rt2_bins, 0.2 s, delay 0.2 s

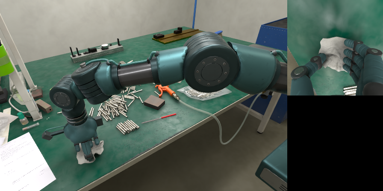R 507 626 20, 1 1 -100, 99 -15 1, 39, tips 0 -30 144, 35 27 146, 12 27 146, -12 27 146, -35 27 147. Camera 54 648 513, 72 -41 -56, -53 -85 -5

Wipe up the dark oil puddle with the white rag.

0 133 129 128 127 130 127 179 128 128 128 128 128 128 128 128 128 128 128 128 128 128 128
